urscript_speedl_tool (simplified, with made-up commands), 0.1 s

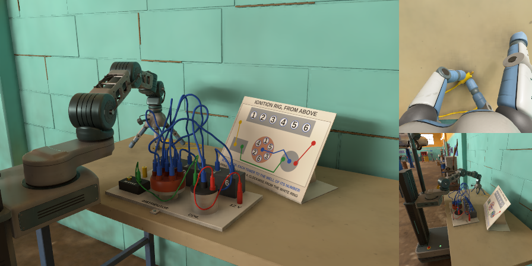R -202 524 1674, 0 100 0, -12 0 99, 8, tips 0 -12 157, 117 0 144, 0 15 157, -116 0 144. Base. Camera 529, -1 27 96, 100 2 0

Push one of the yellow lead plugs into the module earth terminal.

speedl(in_tool([0.000, 0.000, 0.000, 0.00, 0.00, 0.00]), a=5)
rq_move(255)
set_thumb([0.000, 0.000, 0.000])
set_index([-0.012, 0.000, 0.010])
set_middle([0.000, 0.000, 0.000])
set_ring([0.023, 0.000, 0.016])
set_base([0.000, 0.000, 0.00])
